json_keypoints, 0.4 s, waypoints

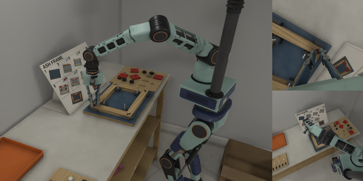R 459 438 51, 0 0 -100, 49 87 0, 19. Base. Camera -371 1191 772, 51 -70 -50, -80 -61 4
{"arm": {"points": [458.5, 438.2, 170.9, 449.2, 420.9, 50.9, 468.3, 455.0, 50.9]}, "base": [0.0, 0.0, 0.000]}

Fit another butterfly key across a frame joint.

{"arm": {"points": [458.5, 438.2, 177.7, 451.9, 425.7, 57.7, 465.6, 450.3, 57.7]}, "base": [-0.1, 0.1, 0.000]}
